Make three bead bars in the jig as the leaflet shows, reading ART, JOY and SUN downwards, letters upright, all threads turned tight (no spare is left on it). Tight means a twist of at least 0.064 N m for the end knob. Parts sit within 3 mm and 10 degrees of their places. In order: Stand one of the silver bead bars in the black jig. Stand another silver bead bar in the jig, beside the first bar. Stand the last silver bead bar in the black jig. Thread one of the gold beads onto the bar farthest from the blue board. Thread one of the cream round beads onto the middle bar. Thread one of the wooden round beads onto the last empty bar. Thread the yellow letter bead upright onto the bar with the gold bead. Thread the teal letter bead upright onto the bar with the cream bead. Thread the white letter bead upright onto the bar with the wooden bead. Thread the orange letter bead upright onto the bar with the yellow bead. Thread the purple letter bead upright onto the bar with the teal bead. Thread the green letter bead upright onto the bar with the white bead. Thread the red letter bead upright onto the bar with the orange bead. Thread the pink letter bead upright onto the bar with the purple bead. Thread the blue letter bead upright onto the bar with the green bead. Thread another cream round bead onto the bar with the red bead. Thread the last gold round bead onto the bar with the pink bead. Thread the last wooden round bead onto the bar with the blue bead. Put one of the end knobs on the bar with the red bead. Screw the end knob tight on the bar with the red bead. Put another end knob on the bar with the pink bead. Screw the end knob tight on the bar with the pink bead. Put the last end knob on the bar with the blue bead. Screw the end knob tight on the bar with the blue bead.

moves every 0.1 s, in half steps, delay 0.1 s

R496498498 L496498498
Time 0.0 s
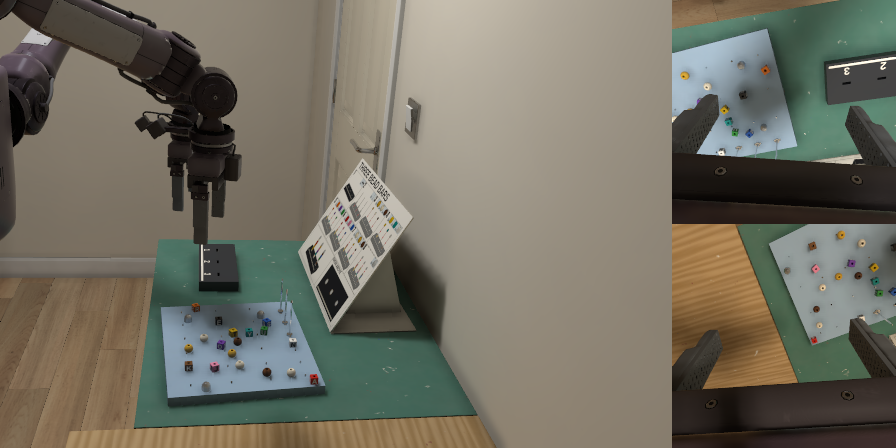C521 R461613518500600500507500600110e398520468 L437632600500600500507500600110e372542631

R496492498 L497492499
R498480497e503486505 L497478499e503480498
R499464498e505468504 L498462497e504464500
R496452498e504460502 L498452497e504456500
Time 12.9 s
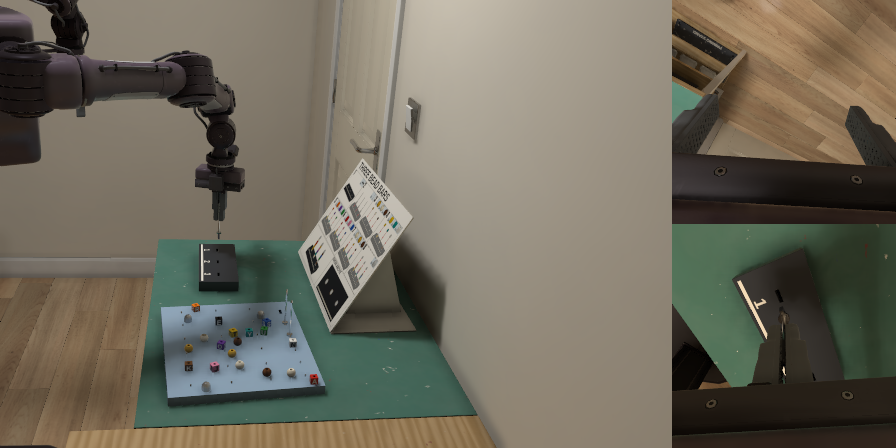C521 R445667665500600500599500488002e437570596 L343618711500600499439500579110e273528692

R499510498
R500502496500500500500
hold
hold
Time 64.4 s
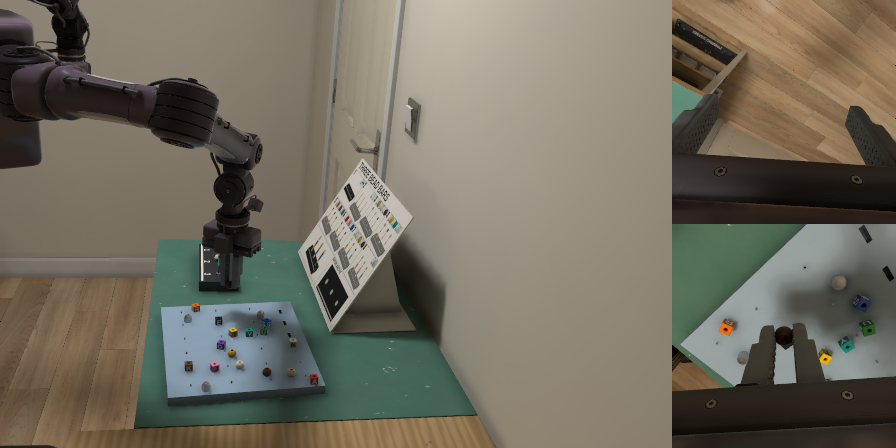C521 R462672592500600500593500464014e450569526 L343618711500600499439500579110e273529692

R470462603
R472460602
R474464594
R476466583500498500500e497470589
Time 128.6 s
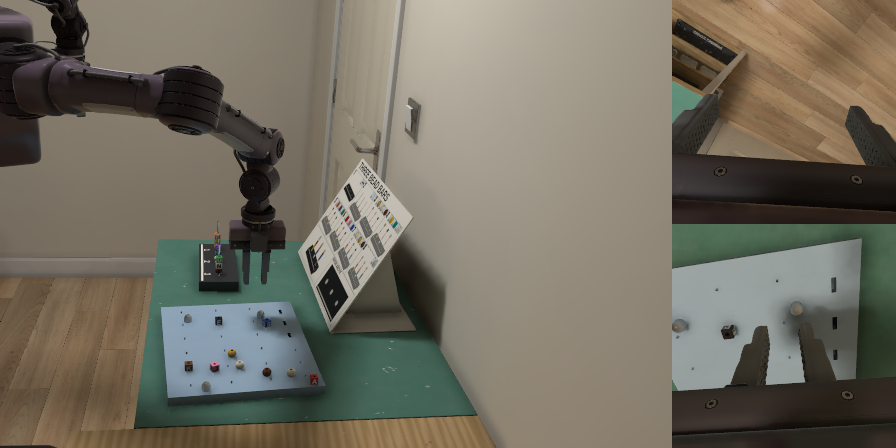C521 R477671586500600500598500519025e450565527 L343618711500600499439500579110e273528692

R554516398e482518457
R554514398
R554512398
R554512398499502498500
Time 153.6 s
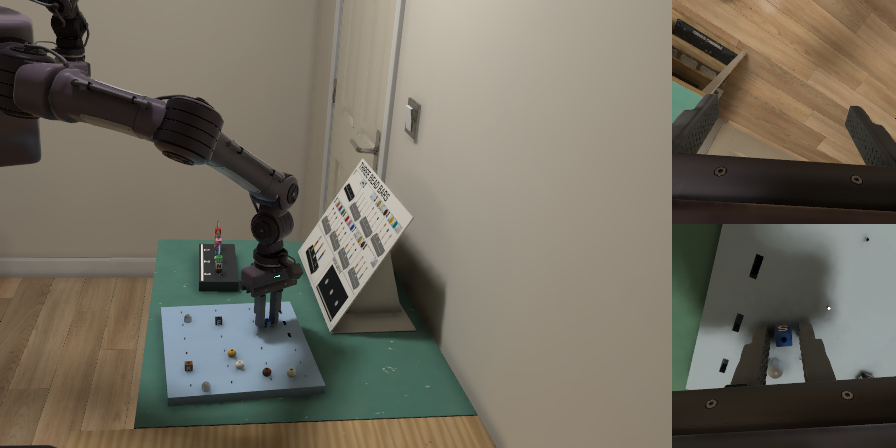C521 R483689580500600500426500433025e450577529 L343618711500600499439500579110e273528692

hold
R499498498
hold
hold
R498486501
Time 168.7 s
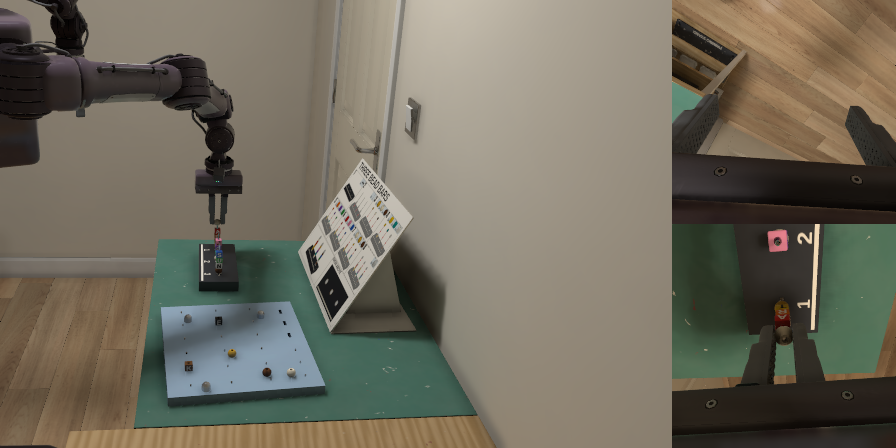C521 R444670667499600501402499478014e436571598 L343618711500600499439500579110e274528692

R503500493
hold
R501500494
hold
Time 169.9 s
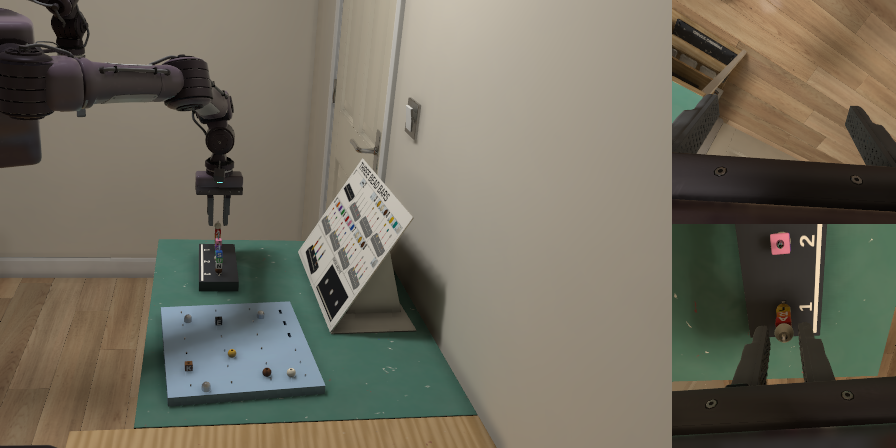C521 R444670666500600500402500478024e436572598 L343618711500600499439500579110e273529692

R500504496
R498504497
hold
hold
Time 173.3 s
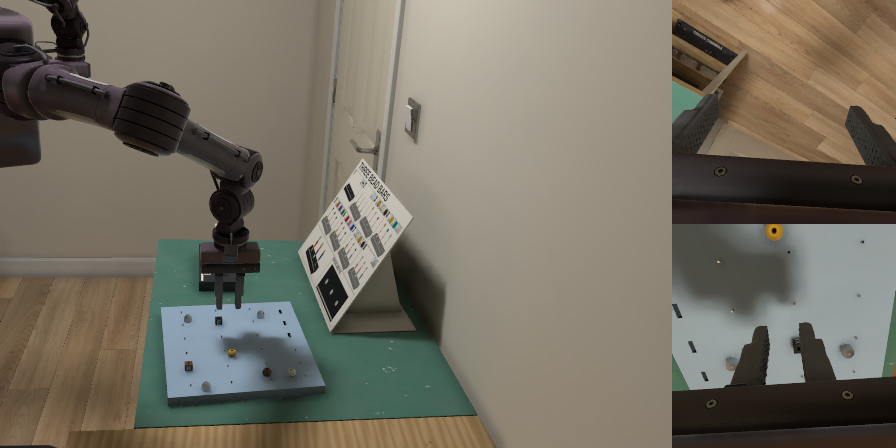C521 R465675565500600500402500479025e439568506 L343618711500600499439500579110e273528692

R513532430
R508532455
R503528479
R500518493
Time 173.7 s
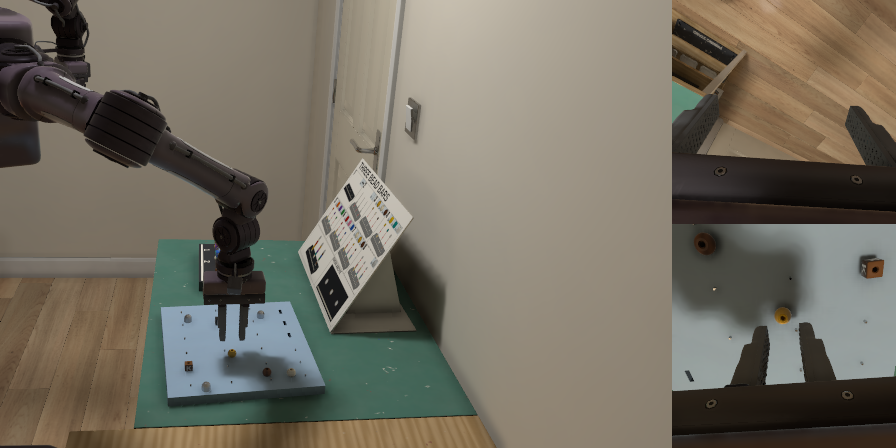C521 R469682549500600500402500479025e433570499 L343618711500600500439500579110e274528692

R499506498
hold
hold
hold
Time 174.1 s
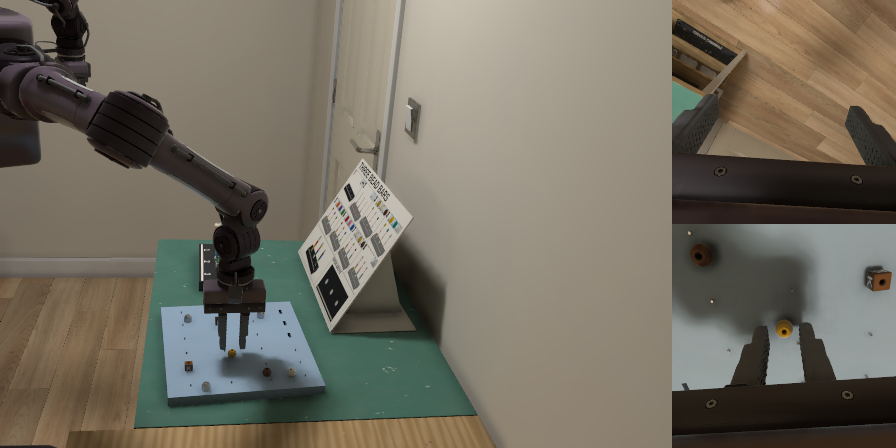C521 R469685548500600500402500479025e434570499 L343618711500600500439500579110e273528692

hold
hold
R498498504
hold
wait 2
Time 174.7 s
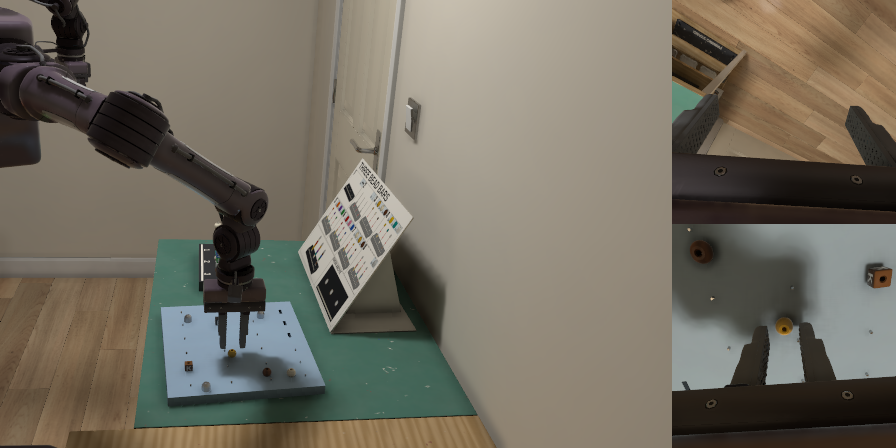C521 R469684548500600500402500480025e434570500 L343618711500600499439500579110e273528692

R497508499
R497518499
R497520499
R497516499
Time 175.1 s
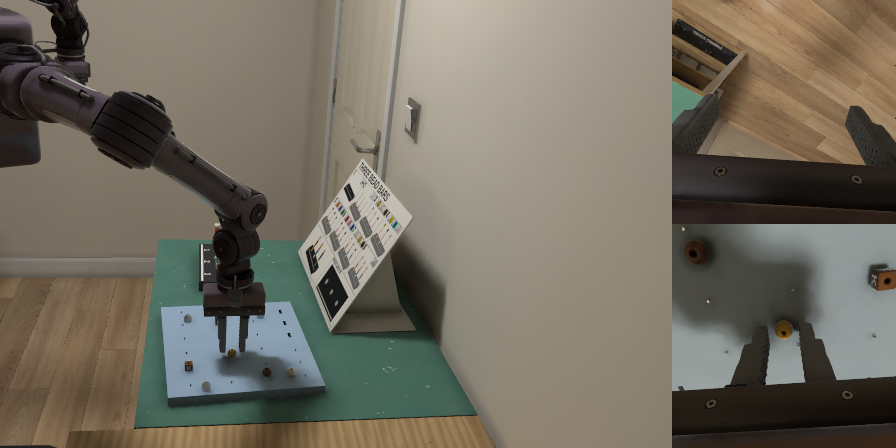C521 R469687548500600500402500480025e435571501 L343618711500600499439500579110e273528692

R497508499
R499502498
hold
hold
R497498499500500500475
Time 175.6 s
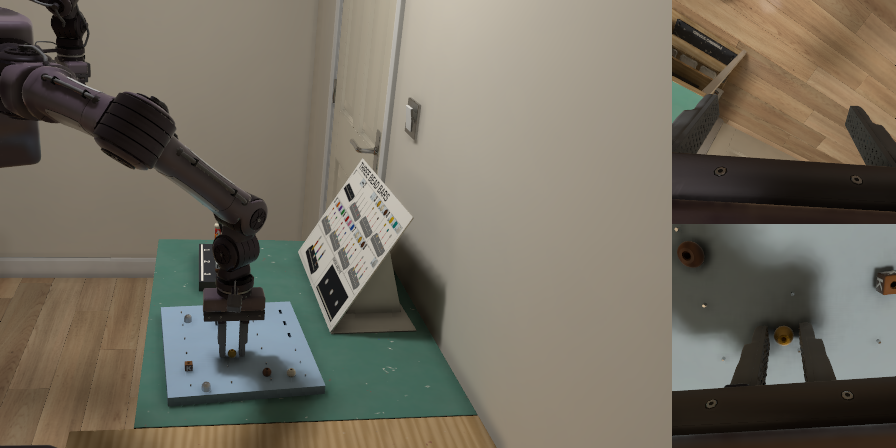C521 R469689548500600500402500479025e436571502 L343618711500600499439500579110e273528692

hold
hold
hold
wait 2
R498496501
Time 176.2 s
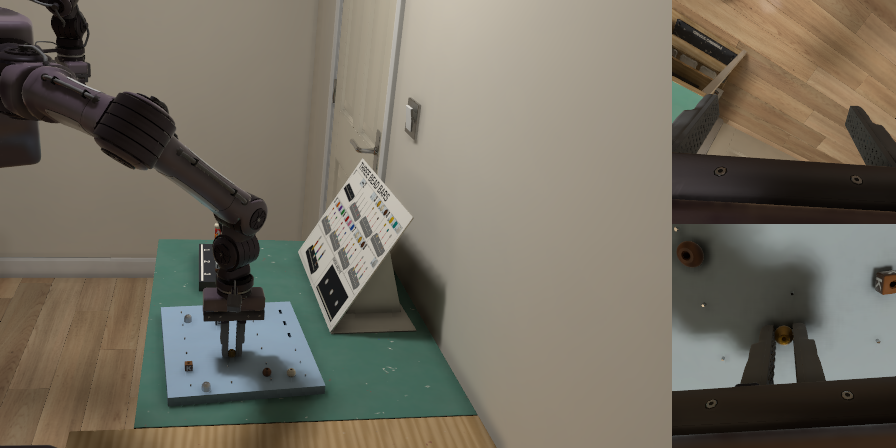C521 R469689548500600500402500480014e436571502 L343618711500600499439500579110e273528692

R498478504
R496458512
R490452544
R484454576
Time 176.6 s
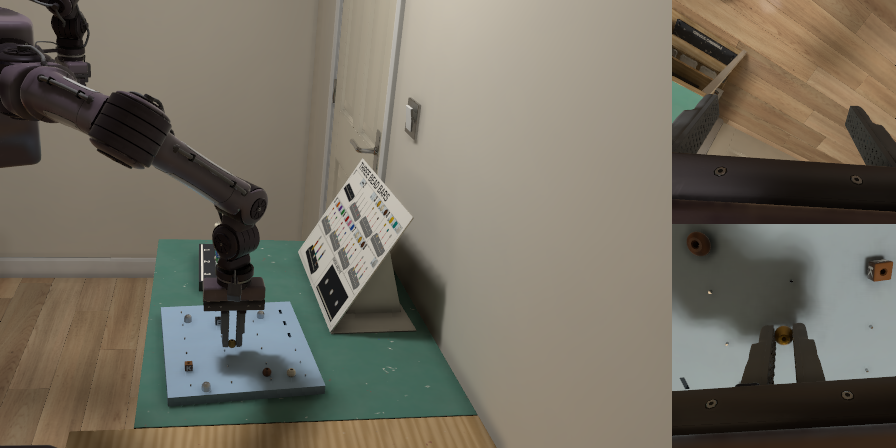C521 R468683551500600500402500480014e434570500 L343618711500600500439500579110e273528692

R481462599
R479470607
R477472611500502500500
R476470609
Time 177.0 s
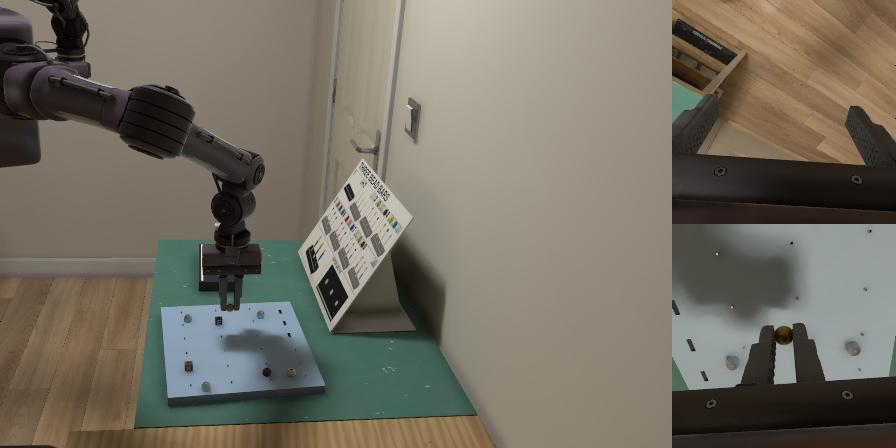C521 R464675573500600500402500480014e442569510 L343618711500600499439500579110e274528692

R475468607
R477468606e537490593
R478470608e532488598
R478470608
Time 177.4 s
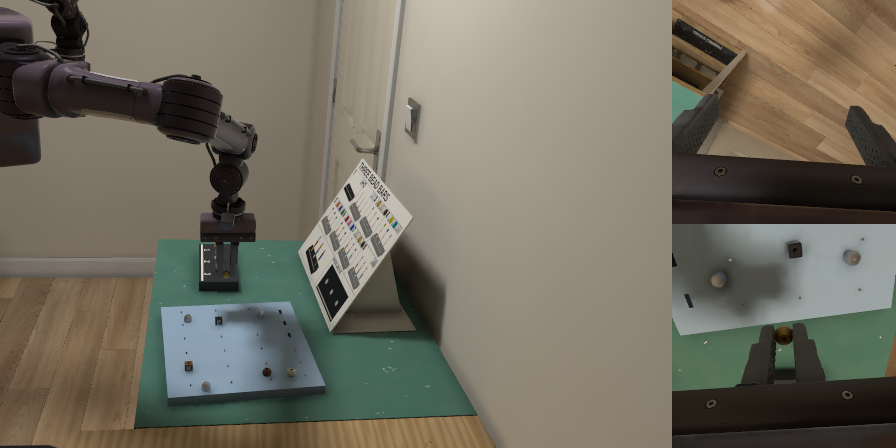C521 R459669597500600500402500481014e450568528 L343618711500600500439500579110e273528692

R476470609
R478470608
R475472607e499478609
R474472606e490470610
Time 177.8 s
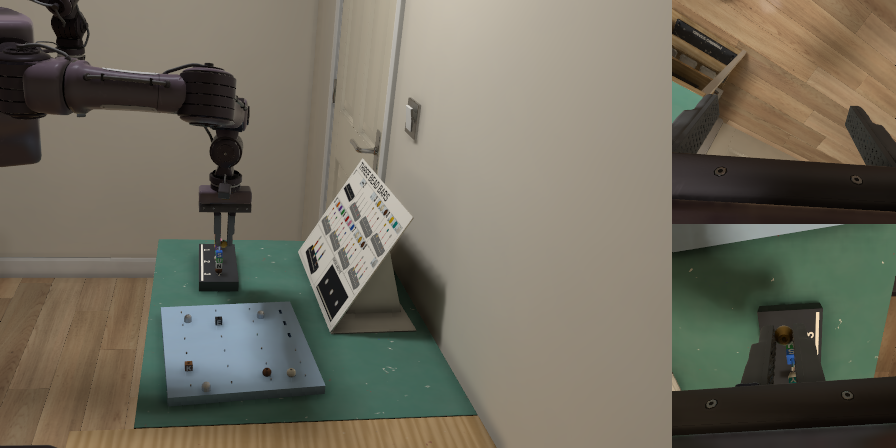C521 R454662622500600500402500481014e453567550 L343618711500600499439500579110e273528692

R478474601e483482602
R479484591e477486595
R483498572e474486582
R488510552
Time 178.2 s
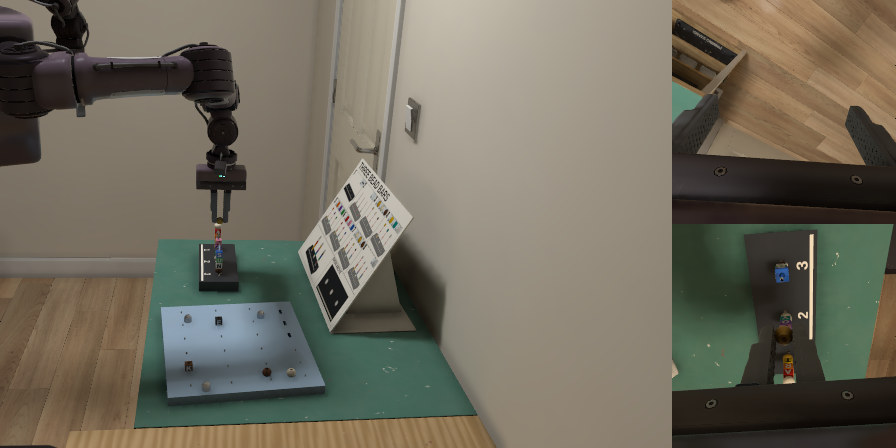C521 R448658644500600500402500480014e450562573 L343618711500600499439500579110e273528692

R493516530
R498520508
R501512497
hold
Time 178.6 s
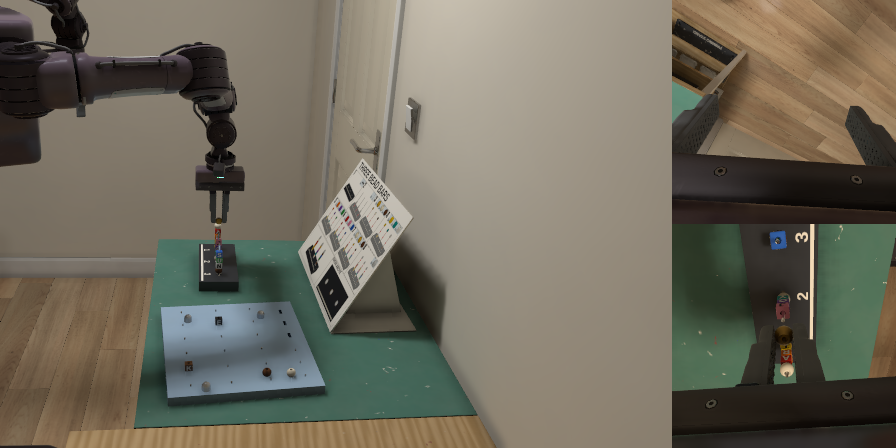C521 R447662650500600500402500481014e446563581 L343618711500600499439500579110e273528692

R499498498
R497498499500502500500
hold
hold
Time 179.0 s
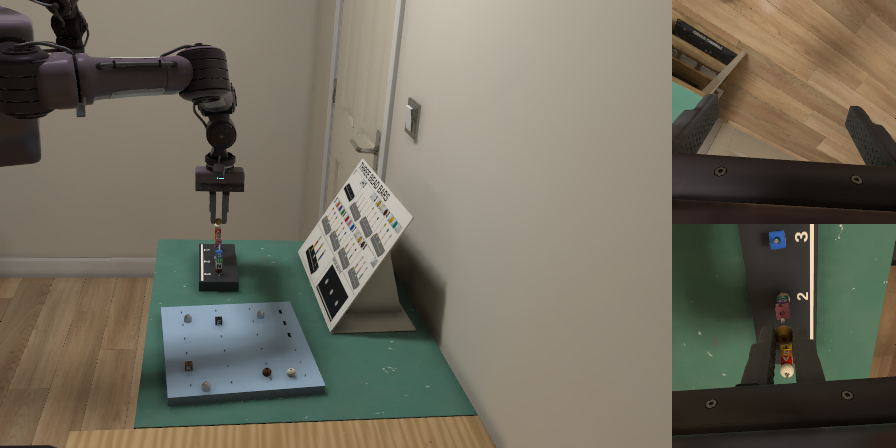C521 R447662650500600500402500481014e446563581 L343618711500600499439500579110e273528692

hold
hold
R501498494
R500498493
hold
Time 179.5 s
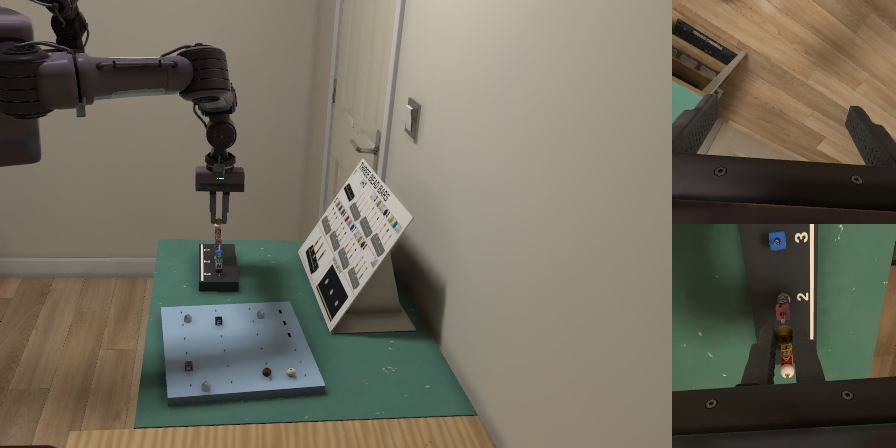C521 R447662649500600500402500481014e446563581 L343618711500600499439500579110e273528692

hold
R501514497
R502528496
R500528496
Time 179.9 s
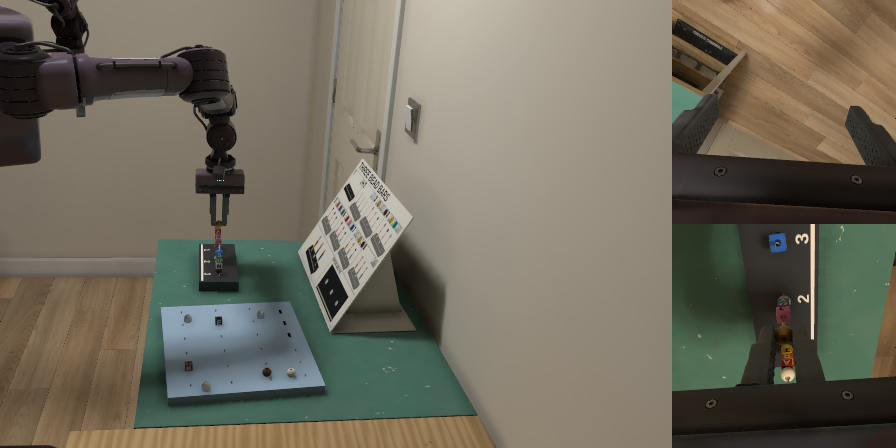C521 R447665649500600500402500481014e446564581 L343618711500600499439500579110e273528692

R498522497
R501522497
R501524497
R498516497
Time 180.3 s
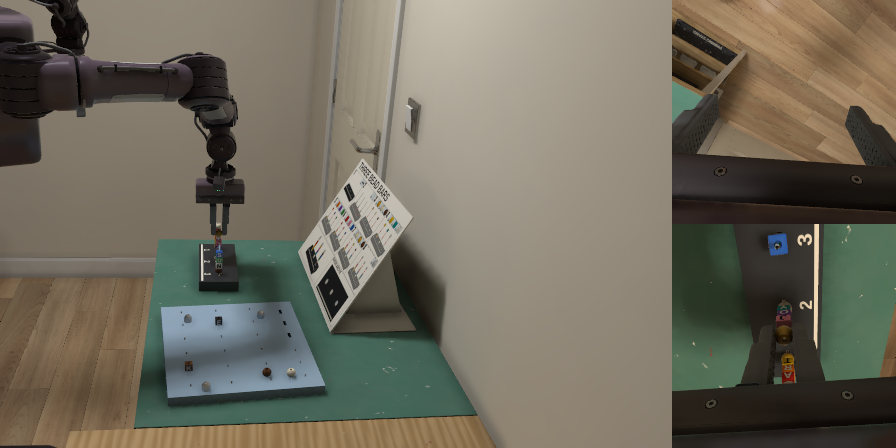C521 R447670649500600500402500481014e446567582 L343618711500600499439500579110e273528692

hold
hold
R500498496500500500510
hold
hold
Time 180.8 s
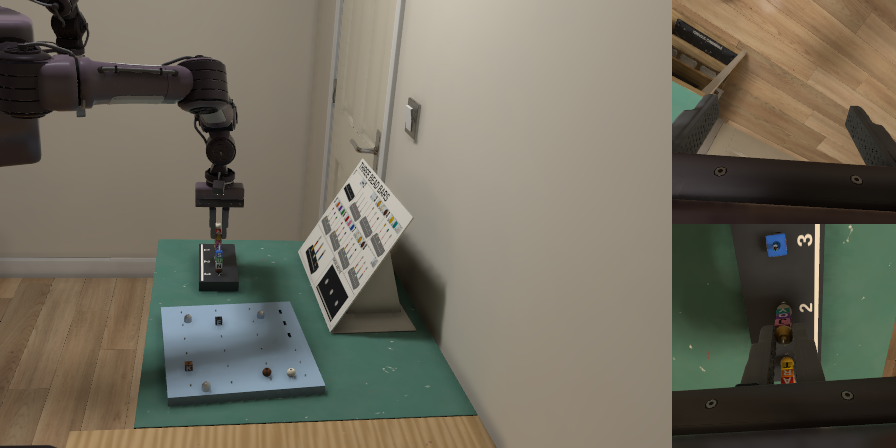C521 R447672649500600500402500481014e446569582 L343618711500600499439500579110e273528692

hold
R501496497
R501476497
R501454490
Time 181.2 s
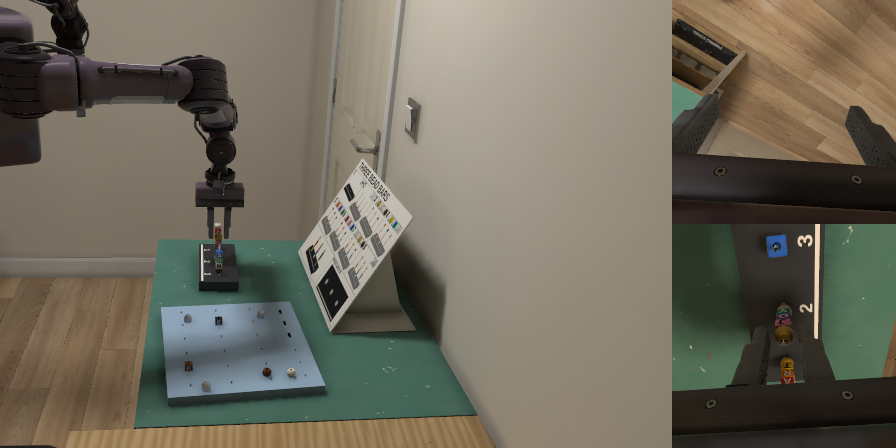C521 R447671649500600500402500481024e446569582 L343618711500600499439500579110e273528692

R506452464
R513462430e522470437
R522480404e524476417
R528496386e521488402
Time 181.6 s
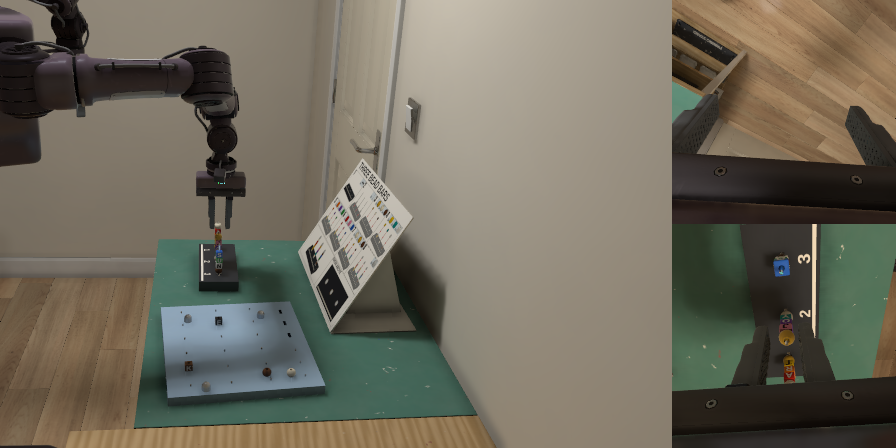C521 R449662642500600500402500481024e449563573 L343618712500600499439501579110e273528692

R533506378500498500500e514496394
R535512382e506500400
R534516385e498500402
R536518383
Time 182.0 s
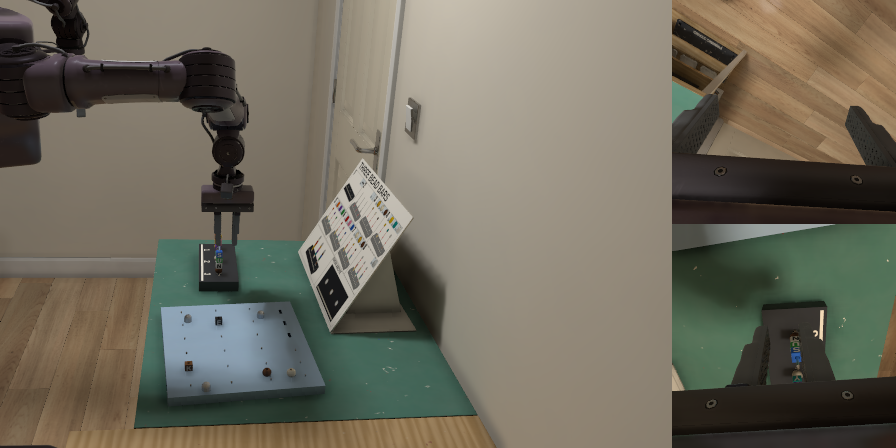C521 R457663616500600500402500480024e453561550 L343618711500600499439500579110e273528692

R539520384
R538518387
R539520384e473520415
R539522384e468522419
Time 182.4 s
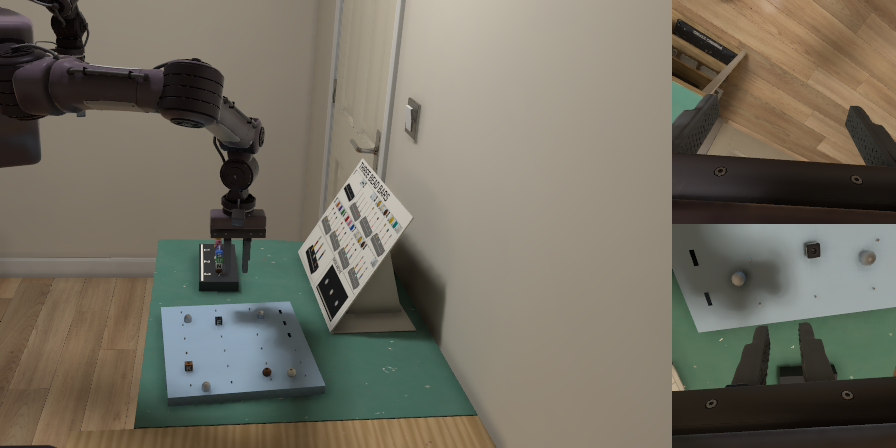C521 R466668591500600500402500480024e450562528 L343618711500600499439501579110e273528692

R539522384e465524425
R538522387e465522437
R538520387
R539520389
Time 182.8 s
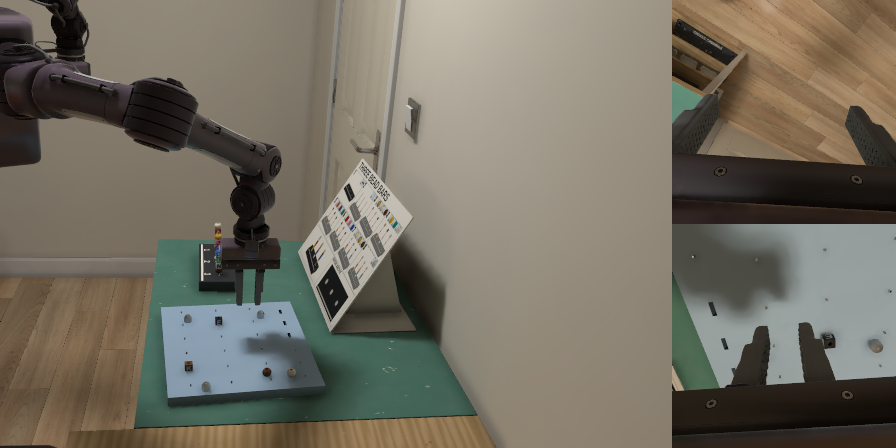C521 R475673566500600500402500480024e442567510 L343618711500600499439500579110e273528692

R537520392500498500500
R533522402
R527526422
R519530443
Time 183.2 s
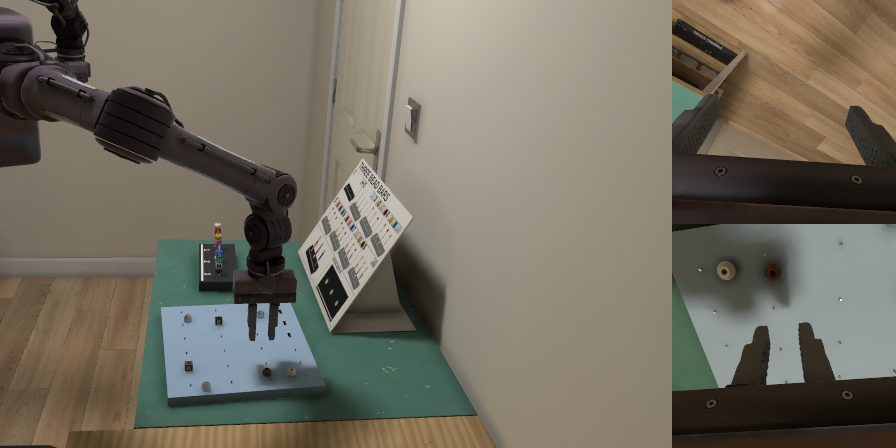C521 R484678542500600501402500479024e435569501 L343618711500600499439500579110e273528692

R510528468
R503522486
R498512497
hold
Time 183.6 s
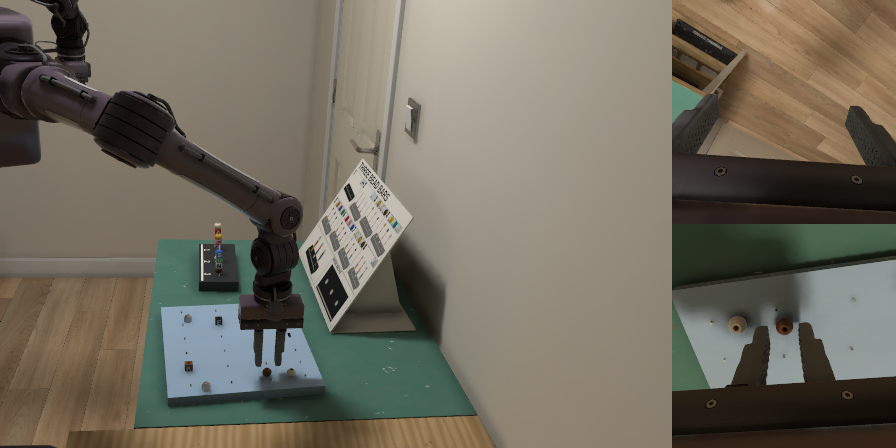C521 R487684534500600500402500479024e436571502 L343618711500600500439500579110e274528692

R497498499
hold
hold
hold
R498498504
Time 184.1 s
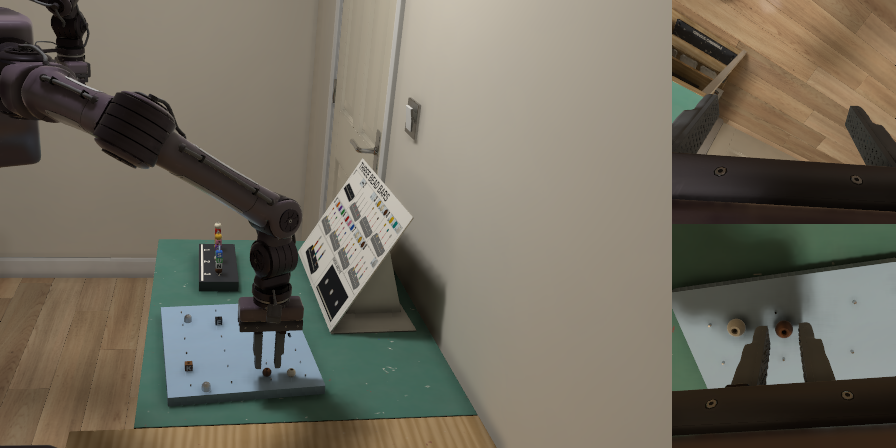C521 R487685534500600500402500480024e436571502 L343618711500600500439500579110e273528692

hold
R497498502
hold
hold
R497508499
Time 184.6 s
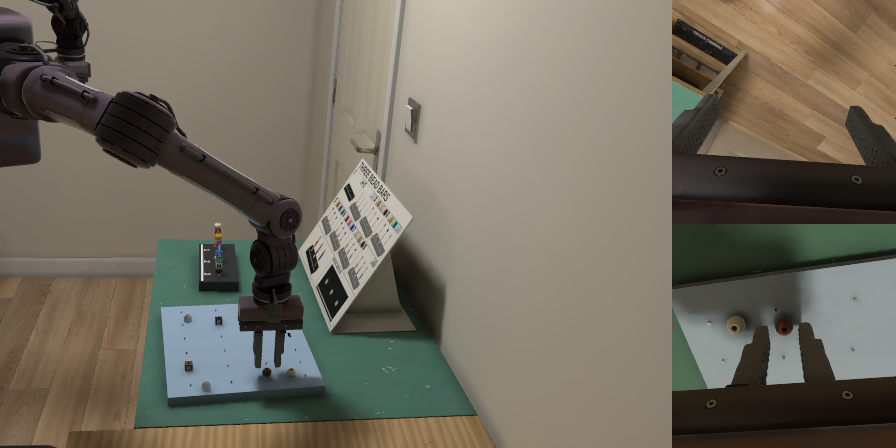C521 R487685534500600500402500479024e436571502 L343618711500600499439500579110e273528692

R497516499
R497518499
R498514501
hold
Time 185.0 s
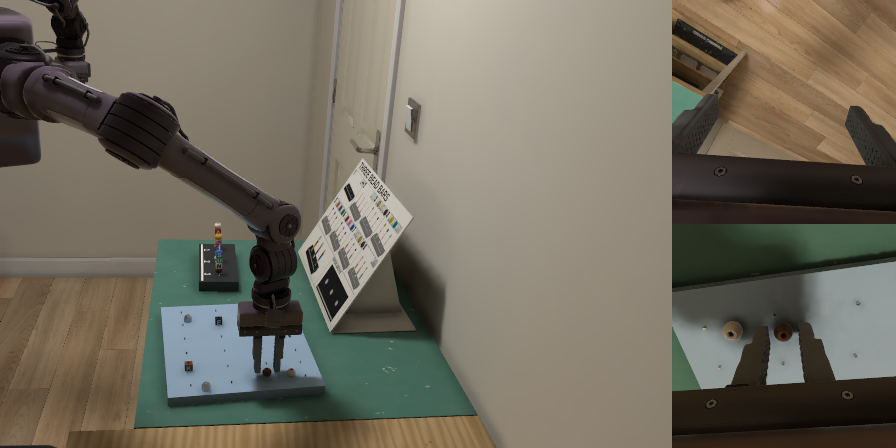C521 R487688534500600500402500480024e437571503 L343618711500600500439500579110e273528692

R498500501
hold
hold
R497498499500500500476
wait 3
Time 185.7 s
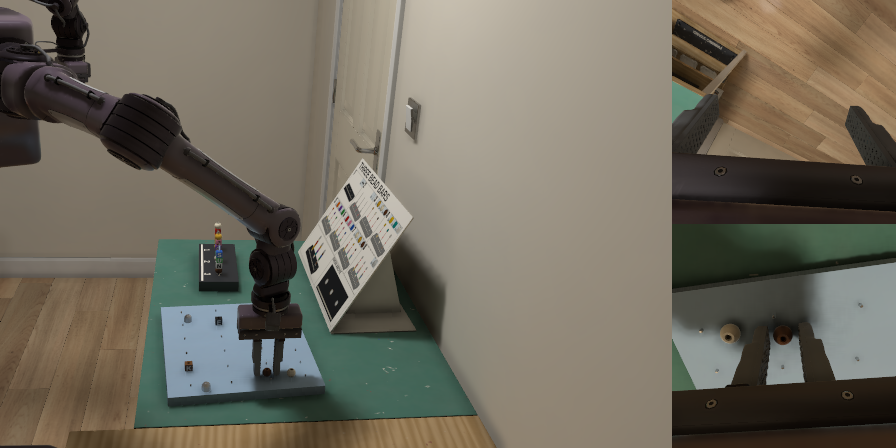C521 R487689534500600500402500479024e437572504 L343618711500600500439500579110e273528692

hold
hold
R499486503
R497466507
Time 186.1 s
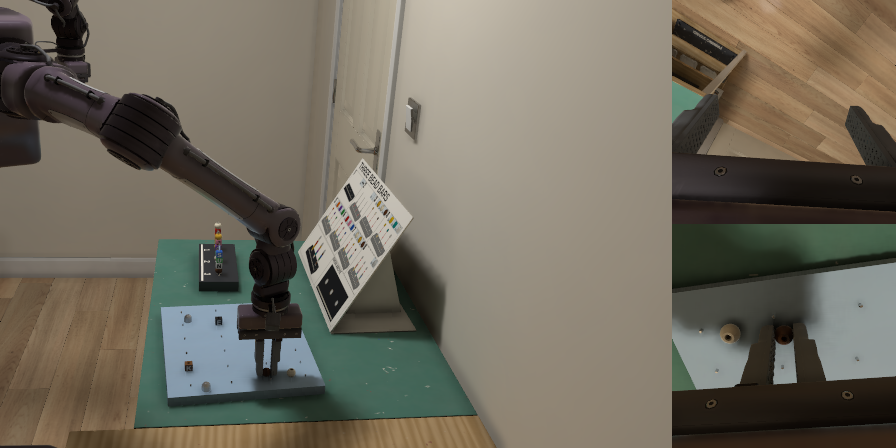C521 R486689534500600500402500480015e437572504 L343618711500600500439500579110e273528692

R488454526
R475456558
R466462585
R462470601
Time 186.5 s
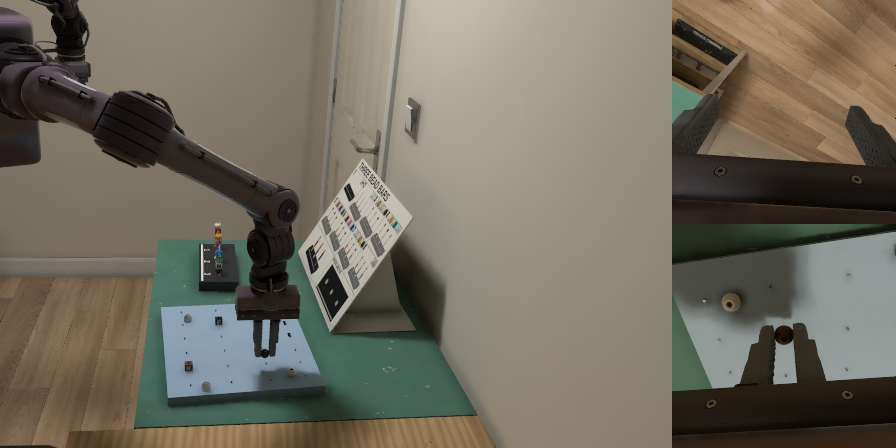C521 R484681541500600500402500480015e436570501 L343618711500600500439500579110e273528692

R461476607
R461476607
R460474605e536494553
R460474605e540490565
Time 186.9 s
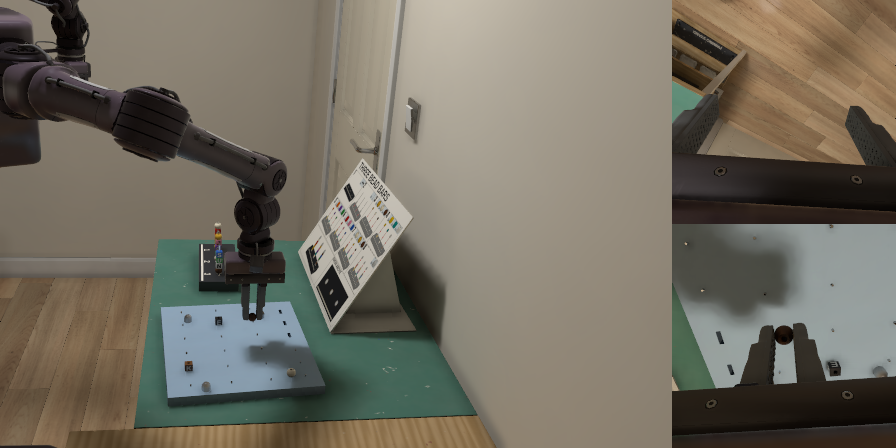C521 R476675564500600500402500480015e441570509 L343618711500600499439500579110e274528692

R460472605
R460472605
R461472607
R461472604
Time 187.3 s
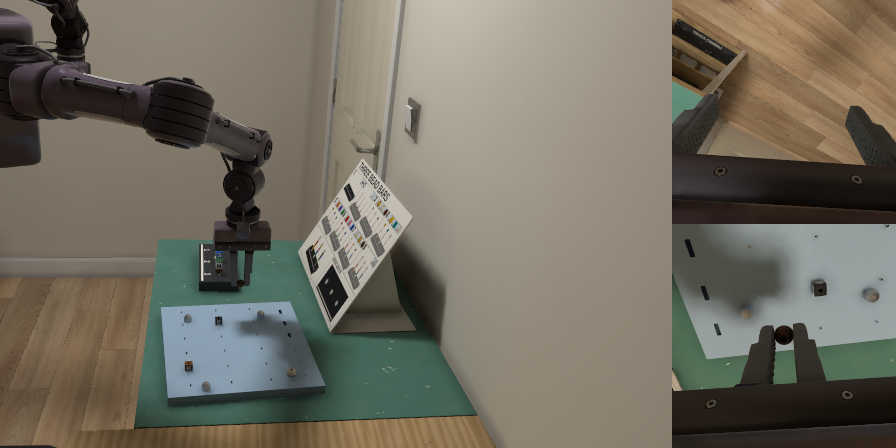C521 R467669588500600500402500480015e449568523 L343618711500600500439500579110e273528692

R461470604
R461470604500498500500e518490597
R461472600e510476600
R464472593e503470595
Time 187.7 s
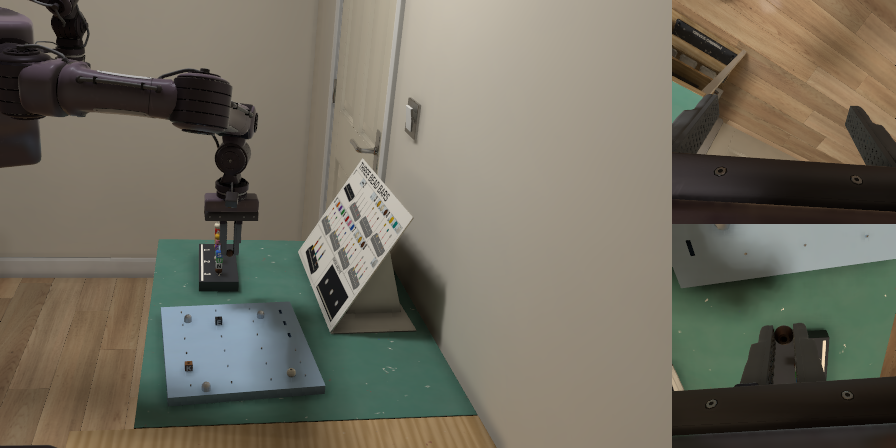C521 R458663611500600500402500479015e453567543 L343618711500600499439500579110e273528692

R471480579e498484579
R478496563e495500564
R483510541
R493516519
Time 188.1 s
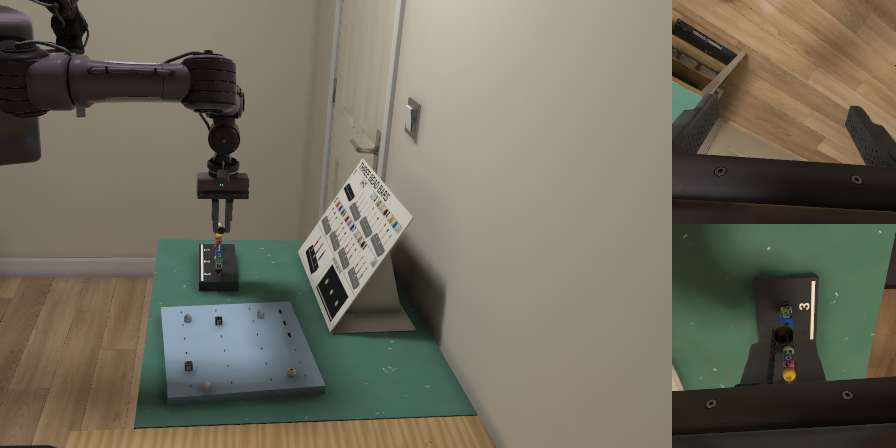C521 R451659630500600500402500479015e452563561 L343618711500600499439501579110e273528692

R498516504
hold
hold
hold
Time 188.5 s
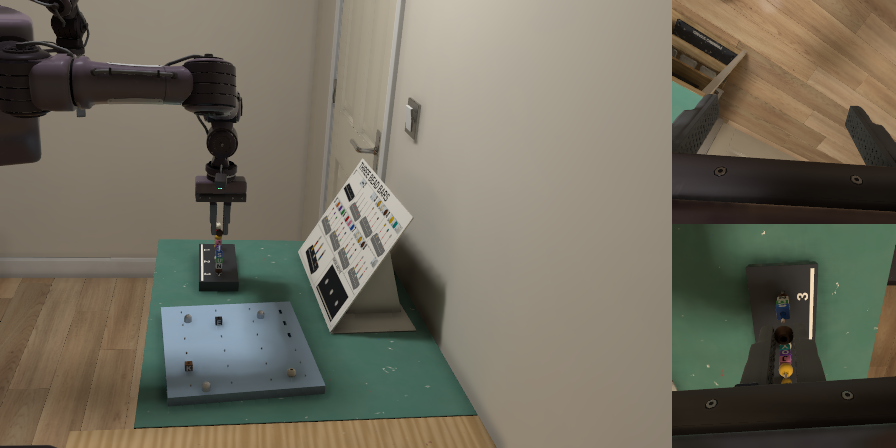C521 R450662633500600500402500479015e452565564 L343618711500600499439500579110e273528692

hold
hold
hold
R501500494
hold
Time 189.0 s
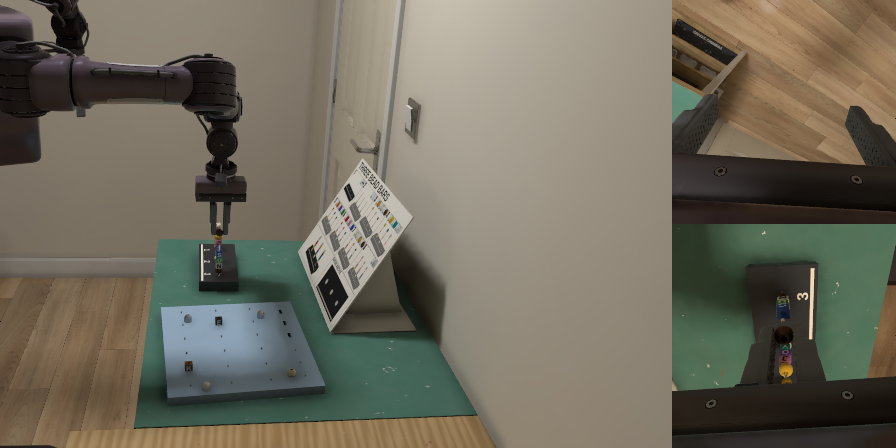C521 R450662633500600500402500479015e452565564 L343618711500600499439500579110e273528692

R500498496
hold
hold
R500514496
R500526496
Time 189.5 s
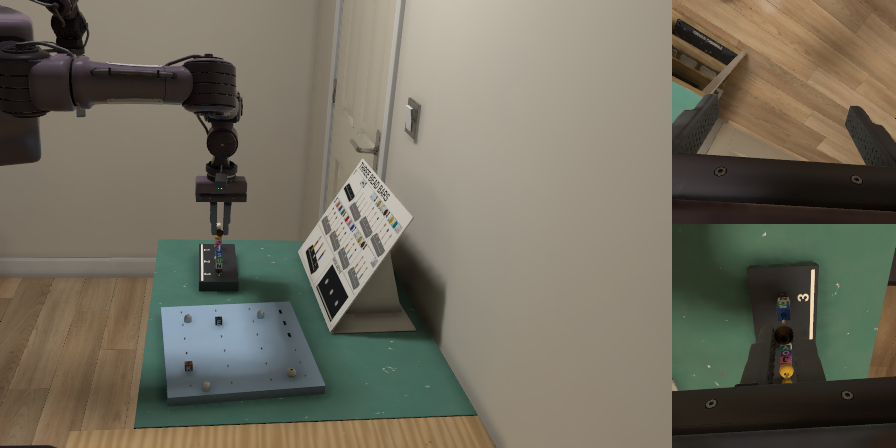C521 R450662632500600500402500479015e452565564 L343618711500600499439500579110e273528692

R500526496
R499518498
hold
hold
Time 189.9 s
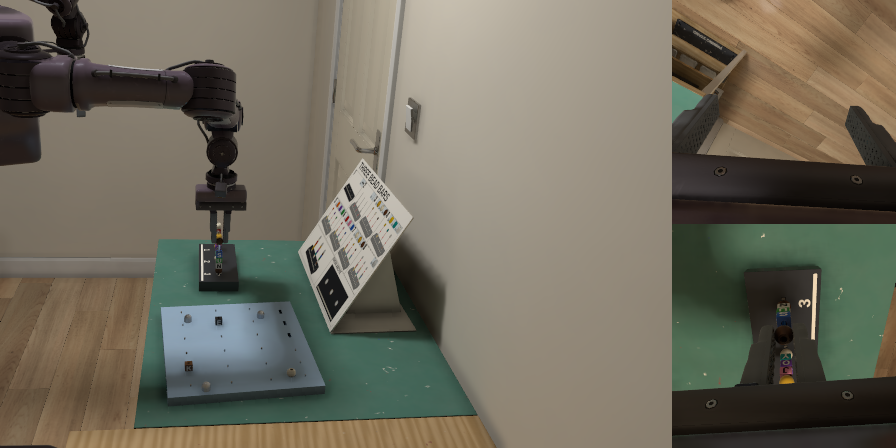C521 R450668632500600500402500479015e452568564 L343618711500600499439500579110e273528692

R500498496
hold
R501500497
R501508497
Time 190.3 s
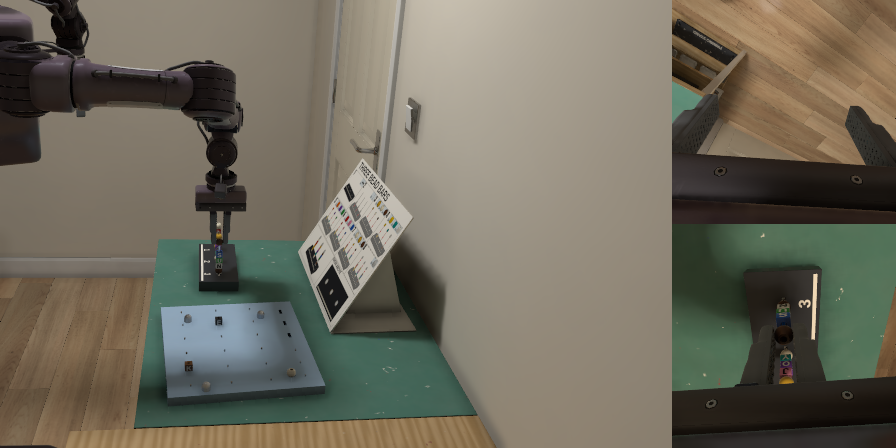C521 R450668632500600500402500479015e452568564 L343618711500600499439500579110e273528692

R499518498
R499518498
R498512497
R500506496
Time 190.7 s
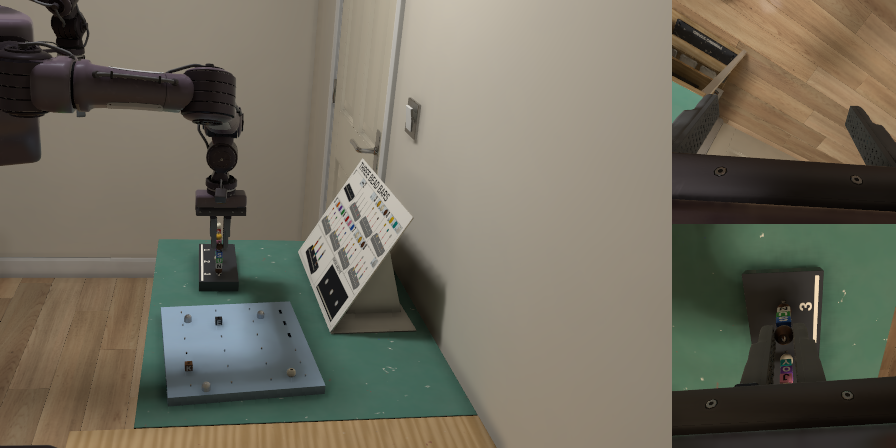C521 R450671632500600500402500479015e452570565 L343618711500600499439500579110e273528692

hold
hold
hold
R499500498500500500510
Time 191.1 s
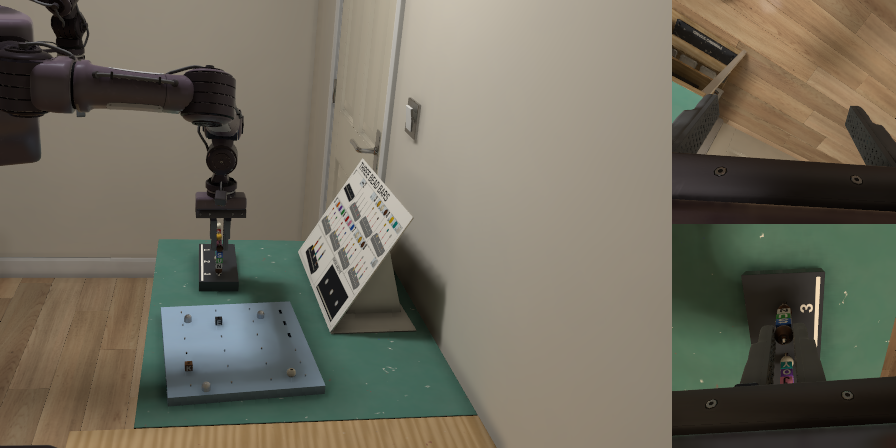C521 R450672632500600500402500479015e452570565 L343618711500600499439500579110e273528692

hold
hold
hold
R498494497
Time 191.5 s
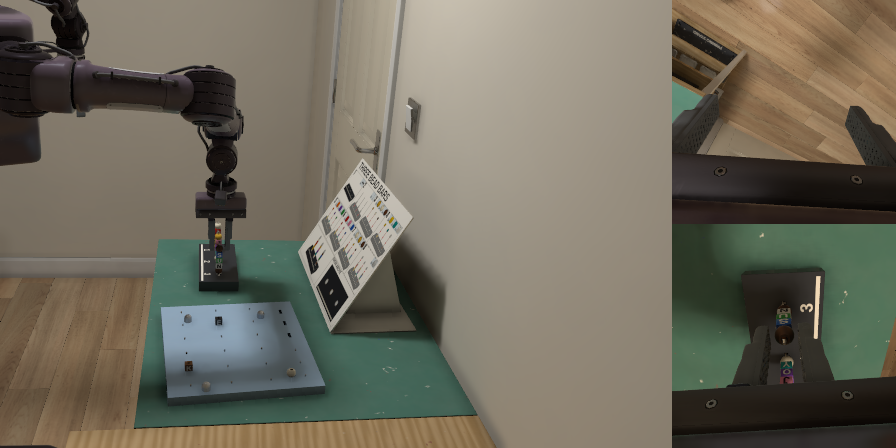C521 R450672632500600500402500479025e452570565 L343618711500600499439500579110e273528692

R498476497
R501460494
R508462483
R518476468
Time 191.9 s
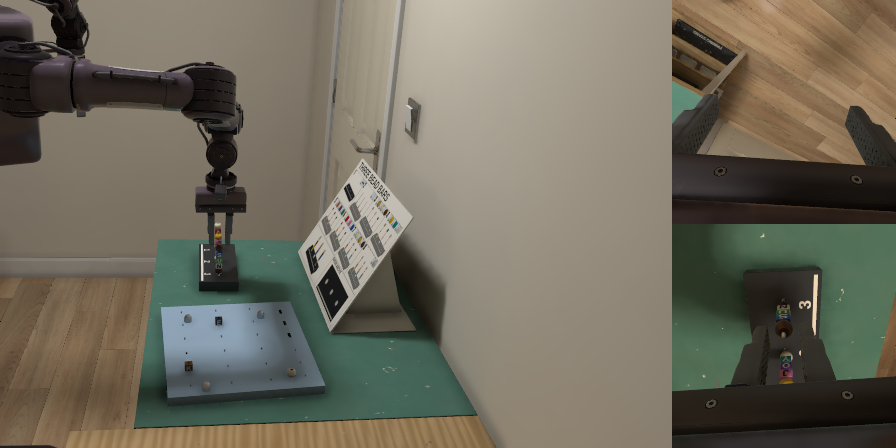C521 R450667632500600500402500479025e452568564 L343618711500600499439500579110e273528692

R532500445500498500500e506492456
R543524426e503498448
R551534416500498500500
R557532410
